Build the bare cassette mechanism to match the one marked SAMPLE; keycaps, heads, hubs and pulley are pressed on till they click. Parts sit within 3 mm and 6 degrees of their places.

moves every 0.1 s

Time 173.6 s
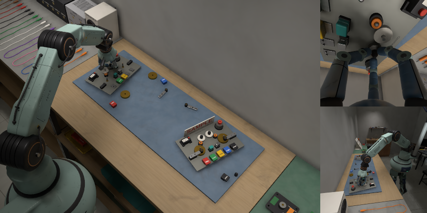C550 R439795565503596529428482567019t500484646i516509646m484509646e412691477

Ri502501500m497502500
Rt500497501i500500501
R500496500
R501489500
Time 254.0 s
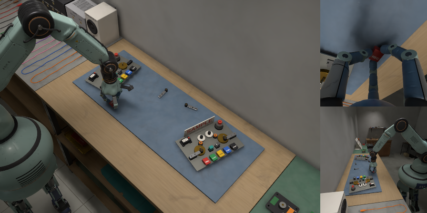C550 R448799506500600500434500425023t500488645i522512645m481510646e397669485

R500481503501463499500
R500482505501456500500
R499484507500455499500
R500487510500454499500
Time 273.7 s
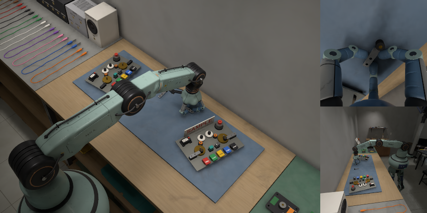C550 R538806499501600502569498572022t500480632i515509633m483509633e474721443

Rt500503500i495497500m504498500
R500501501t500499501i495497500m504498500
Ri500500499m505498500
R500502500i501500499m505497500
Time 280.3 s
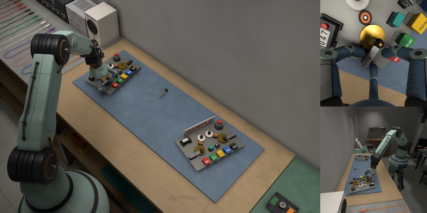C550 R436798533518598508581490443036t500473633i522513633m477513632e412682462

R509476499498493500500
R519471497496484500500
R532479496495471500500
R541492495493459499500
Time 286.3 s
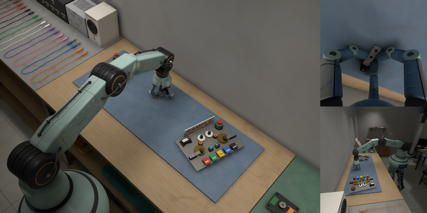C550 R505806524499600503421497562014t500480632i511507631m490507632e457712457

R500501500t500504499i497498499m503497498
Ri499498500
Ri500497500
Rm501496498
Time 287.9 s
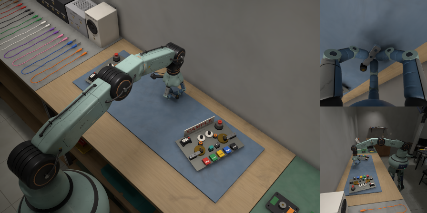C550 R518795514502600494562503578013t500481632i511507632m490507632e462713453

R512493492499547496500
R512493492499547496500
R512493491499547496500
R513493490499546495500
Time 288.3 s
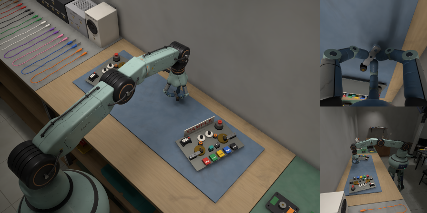C550 R524792510503600491598498519013t500481632i511507632m490507632e464716452

R514492490499546494500
R515491490499546494500
R516491489500543494500
R514492489500535495500t500505497i501497500e509531495
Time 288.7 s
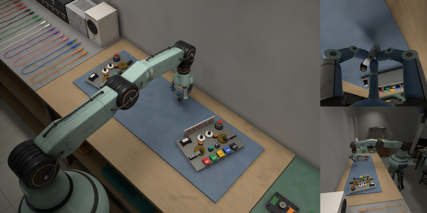C550 R531788505505599488589490456013t500481632i511507632m490507632e467722450

R509494491500523497500e506528495
R504498495500511499500e503512497
Re500500499
hold
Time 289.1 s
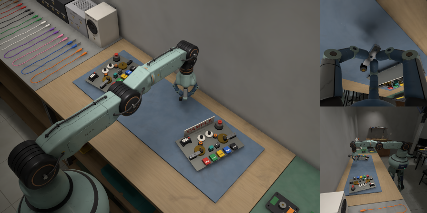C550 R532787504505599487581488443013t500481632i511507632m490507632e469729449

hold
hold
hold
B504500500
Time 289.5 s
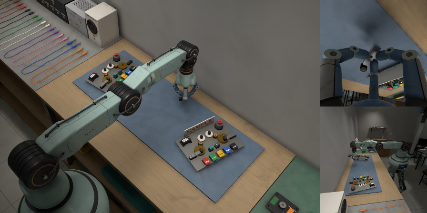C550 R532787504505599487581488443013t500481632i511507632m490507632e469729449

B513500500
B524500500
B534500500
B543500500
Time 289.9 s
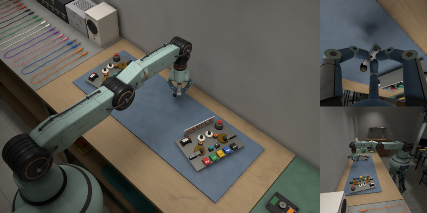C550 R524787512505599487581489443013t500481632i511507632m490507632e463728455

B551501501
B557501501
B562500500
B566500500
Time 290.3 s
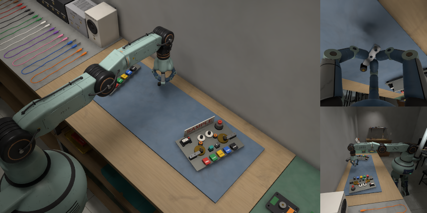C550 R505787529505599487581488443013t500481632i511507632m490507632e445728472

B567501501
B568501501
B567500500
B564500500
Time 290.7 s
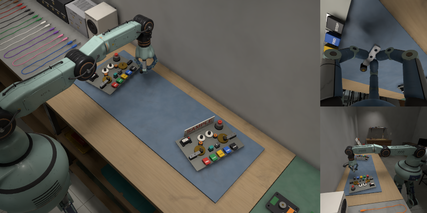C550 R484787550505599487582488443013t500481632i511507632m490507632e424728493

B559500500
B554501501
B546501501
B538500500
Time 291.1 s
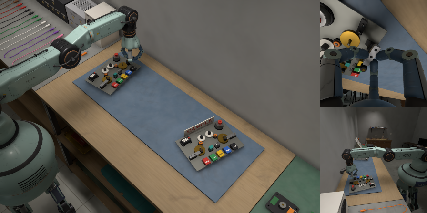C550 R467787566505599487582488444013t500481632i511507632m490507632e406728509

B529500500
B519500500
B508500500
hold
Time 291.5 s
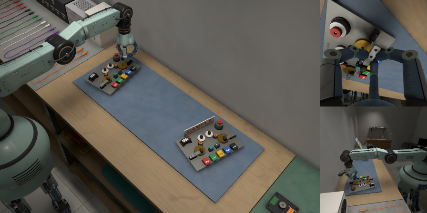C550 R462787570505599487582488444013t500481632i511507632m490507632e400729515

hold
hold
hold
hold
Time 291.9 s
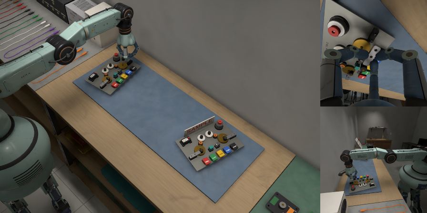C550 R463787570505599487582488443013t500481632i511507632m490507632e400728515

hold
hold
R502505503504500499500e498465500
R502509504508500499500
R501510502509500499500
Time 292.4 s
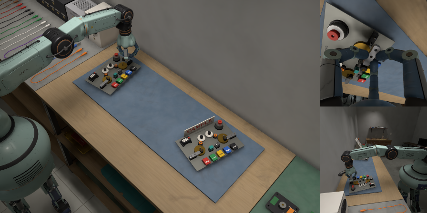C550 R463789571506600492582491443013t500481632i511507632m490507632e399717515

R501510502506500499500
R501510502
hold
R500503501
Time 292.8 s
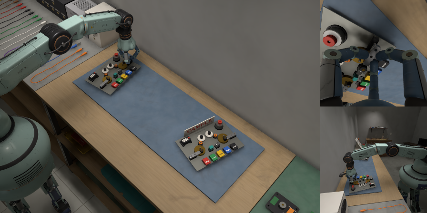C550 R464793572506600497582493443013t500481632i511507632m490507632e399713514

R500500500
hold
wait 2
R500501500
R500502500500501500500
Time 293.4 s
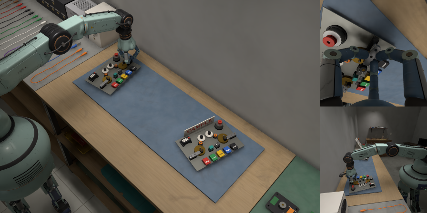C550 R464793572506600497582493443013t500481632i511507632m490507632e399713514

R500503500
R500504500
R500505500i500497498
R500505500
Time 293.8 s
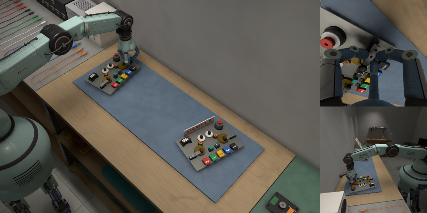C550 R464795572506600497581493442013t500481632i511507632m490507632e399715514

R500505500
R500505499
R500505499
R500505500
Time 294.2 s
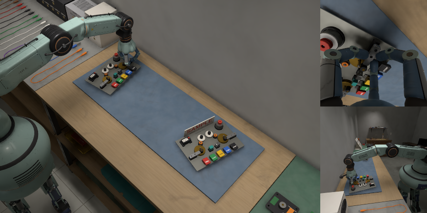C550 R464797572506600497581493442014t500481632i511507631m490507632e399715514

R500505500
R500504500t500503498i497498498m503497497
R500503500
hold
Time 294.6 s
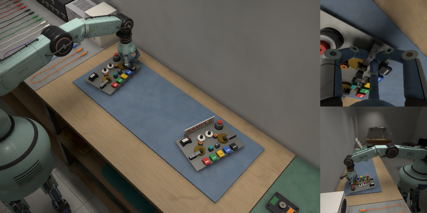C550 R464799572506600497581493442013t500481632i511507631m491507632e399716514

hold
Rt500503499i499498499m501498499
Rt500501500i500499500m500499500
Rt500499500i501501500m499501500
Rt500497500i503502500m497502500
Rt500495500i505503500m495502500
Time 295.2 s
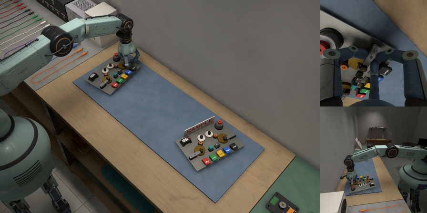C550 R464799572506600497581493442015t500479632i511508631m490508631e399716514

Rt500491500i511505501m487506500
Rt500495500m489504501
Rt500499500i507503501
Ri503501501
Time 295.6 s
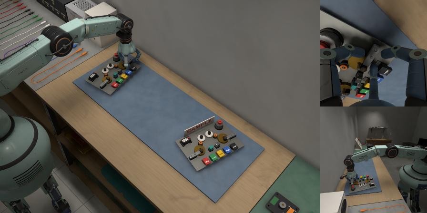C550 R464799572506600497581493442035t500474632i521513632m479512632e399716514

hold
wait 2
R500499500
R500493500
R499485499
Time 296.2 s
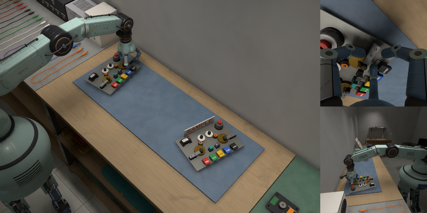C550 R463797572506600497581493442035t500474632i521513632m478512632e399716514

R494475494
R486469486
R474472474
R464479463500500501500
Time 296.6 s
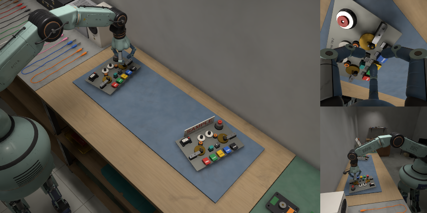C550 R455786564507600498581493442035t500474632i521513632m478512632e394695511

R458481457500500502500
R456482455
R456482455500500503500
R455482454
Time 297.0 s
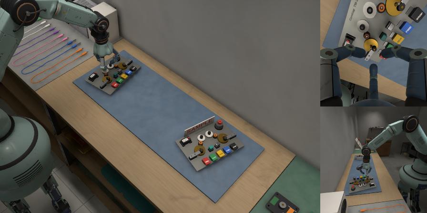C550 R436778544504600499581496442035t500474632i521513632m478512632e381668500

R456482454499500503500
R457482455499500503500
R459483459
R462485462500500502500
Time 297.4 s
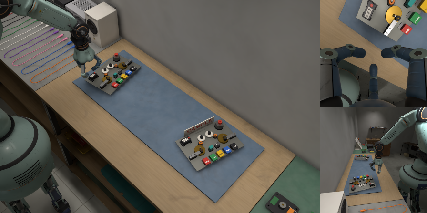C550 R418770525502600500582498442035t500474632i521513632m478512632e367652487

R471488470
R481492480499500502500
R491496490
R497499497
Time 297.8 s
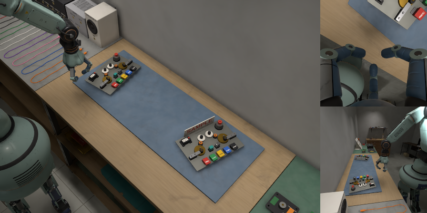C550 R410767518501600500582499442035t500474632i521513632m478512632e359646480

hold
hold
R500500500
hold
